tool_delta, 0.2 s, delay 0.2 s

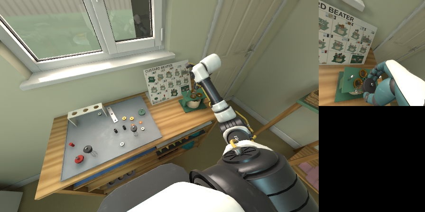R 249 434 578, 0 100 -1, 25 0 97, 33, tips 16 21 124, 24 69 125, 6 69 125, -10 43 56, -22 42 51. Base. Head -25 48. Camera 1542, 0 74 67, 100 0 0

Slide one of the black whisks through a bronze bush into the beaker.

R452562497500500516485t501516497i499492498m500492497r500500500l501499501 B500500500
